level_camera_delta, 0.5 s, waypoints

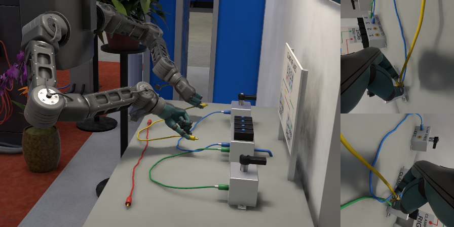R 82 601 1484, 61 60 -52, 56 14 81, 2, tips 11 34 124, 17 58 125, 7 45 63, -10 44 55. L 147 604 1852, 75 60 28, -24 -14 96, 3, tips 14 -34 124, 16 -59 125, 7 -45 62, -10 -43 55. Base. Camera 1518, 1 33 94, 100 -3 0

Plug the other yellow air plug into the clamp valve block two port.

R559508540496456506498t511532485i505471484m500500500 L536506455506537504497t505471487i506529486m500500500r500500500 B500500501
